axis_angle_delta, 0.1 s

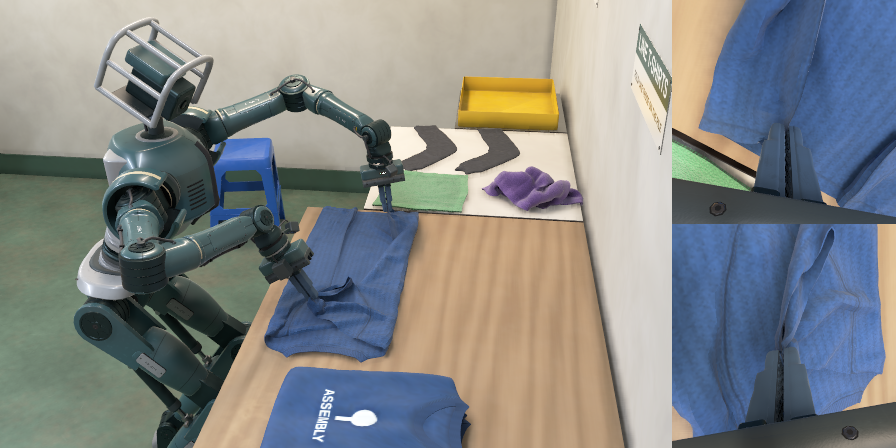R 430 -281 854, 54 -4 -84, 84 -9 54, 3. L 580 173 854, 14 -2 -99, -98 -17 -13, 2. Base. Camera 662 -1841 1836, -10 88 -46, 100 10 -2

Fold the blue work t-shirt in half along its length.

right position: 0.0 0.0 0.0; gripper: 0.1
left position: 0.1 0.6 0.2; rotation: 0.02 -0.61 -0.79 2.9; gripper: 0.0
base: 0.0 0.0 0.0
